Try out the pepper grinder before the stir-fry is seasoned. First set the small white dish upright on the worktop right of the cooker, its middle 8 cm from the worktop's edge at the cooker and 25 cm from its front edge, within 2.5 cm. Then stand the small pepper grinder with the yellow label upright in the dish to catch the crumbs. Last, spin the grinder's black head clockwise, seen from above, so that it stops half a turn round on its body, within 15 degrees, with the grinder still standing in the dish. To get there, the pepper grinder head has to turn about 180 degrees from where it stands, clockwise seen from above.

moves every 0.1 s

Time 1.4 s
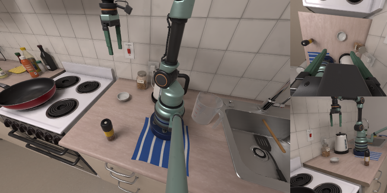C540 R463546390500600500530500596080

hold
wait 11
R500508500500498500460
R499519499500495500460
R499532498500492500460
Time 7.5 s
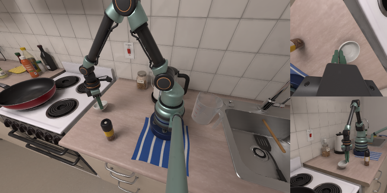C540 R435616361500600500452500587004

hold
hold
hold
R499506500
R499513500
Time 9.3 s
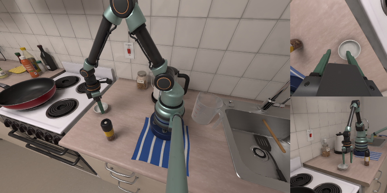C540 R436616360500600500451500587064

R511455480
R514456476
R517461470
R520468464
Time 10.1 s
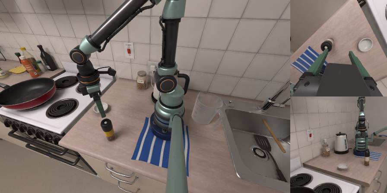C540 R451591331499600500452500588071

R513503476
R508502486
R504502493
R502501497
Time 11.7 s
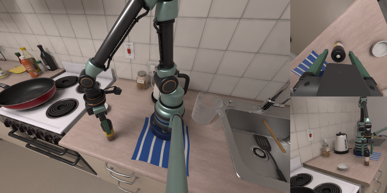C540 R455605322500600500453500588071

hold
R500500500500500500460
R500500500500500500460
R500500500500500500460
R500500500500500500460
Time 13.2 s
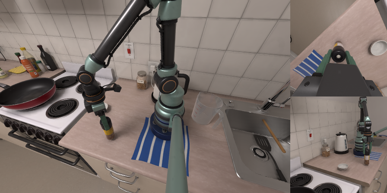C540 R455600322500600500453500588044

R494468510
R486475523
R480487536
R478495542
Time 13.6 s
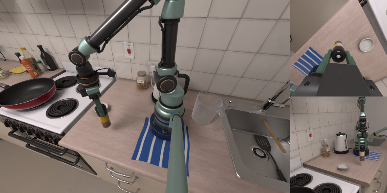C540 R449591334500600500453500588044

R476499544
R475501544500499500500
R475501544
R476500544
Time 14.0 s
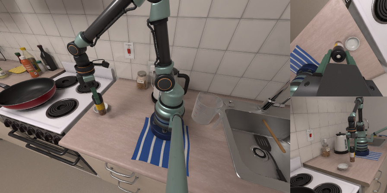C540 R438591354501600500452501588044

R476501543
R479505536
R484509528
R491511517
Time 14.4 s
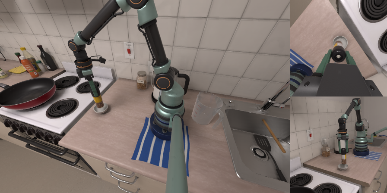C540 R431594368501600500452500588044

R496509507
R498506502
R499503500
hold
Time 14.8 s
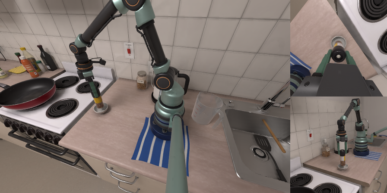C540 R430596369500600500452500588044

hold
hold
R500506500
R500511499
R499513499
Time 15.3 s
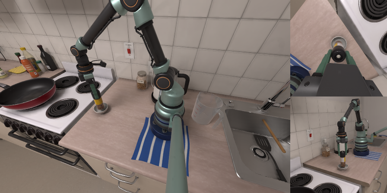C540 R430599369500600500452500588044

R499511499
R499509500
R500507500500500500514
R500503500500500500512
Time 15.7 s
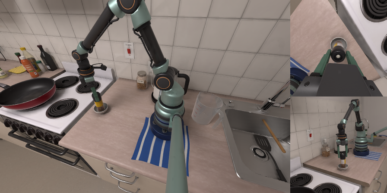C540 R430603369500600500452500588058

hold
hold
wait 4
R500500500500500500460
R500500500500500500460
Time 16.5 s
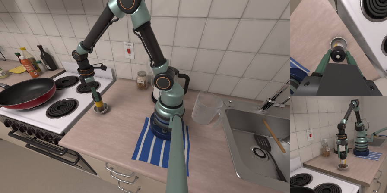C540 R430603368500600500452500588045

R500500500500500500460
R500500500500500500490
R501503500500500500490
R503508499500500499490
R504511499499506498500
R504511499500515498500
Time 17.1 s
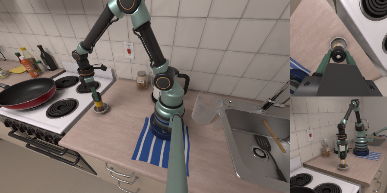C540 R430603368501600500458500591044

R505511499500528498500
R504511499500542498500
R504511499500551498500
R504511499500554498500
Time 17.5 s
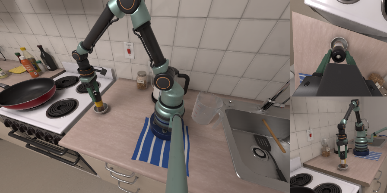C540 R430603368500600500520500598044

R505511499500555498500
R504511499500555498500
R504511498500555498500
R504511498500555498500
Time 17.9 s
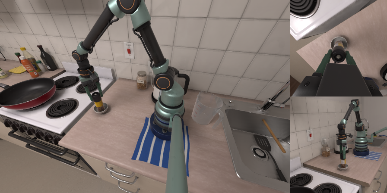C540 R430603368501600500585500553044

R504511499500556498500
R504511499500556498500
R504511499501556498500
R504511499501555498500
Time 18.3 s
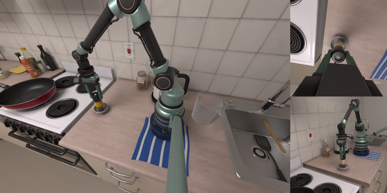C540 R430603369501600500596499474044

R504511499501555498500
R504511498501554498500
R503511498500547498500
R503511498500535498500
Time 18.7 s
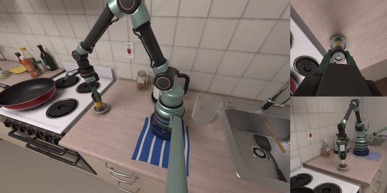C540 R430603368501600500555499416044

R503511499500522498500
R503511499500510499500
hold
hold
hold
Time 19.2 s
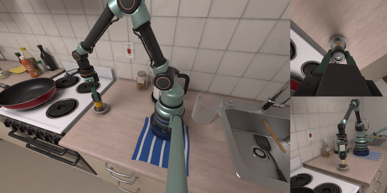C540 R430603368501600500543500410044

R501506500
R499501500500500500521
R499500500500500501500
hold
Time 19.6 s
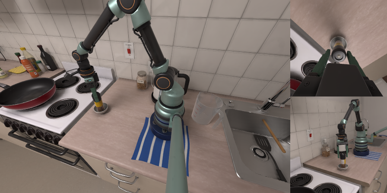C540 R430603368500600500543500410065

hold
R500498500
R500490500
R500480500500500500515
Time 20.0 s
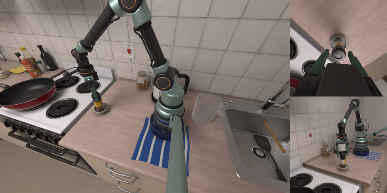C540 R430600368500600500543500410078

R500470500
R500463501
R500456501
R500453500
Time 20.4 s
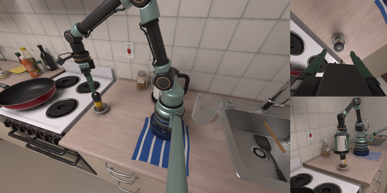C540 R430583369500600500543500410080

R500461500
R500474500
R500487500
hold
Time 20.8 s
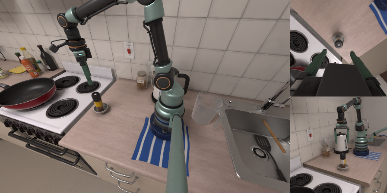C540 R430573369500600500543500410080

hold
hold
hold
hold
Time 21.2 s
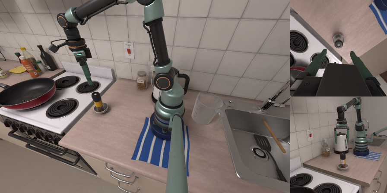C540 R430573369500600500543500410080

hold
hold
hold
hold
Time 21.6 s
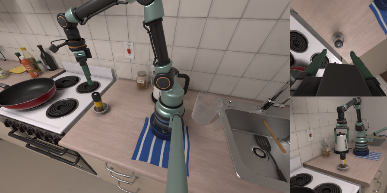C540 R430573369500600500543500410080

done
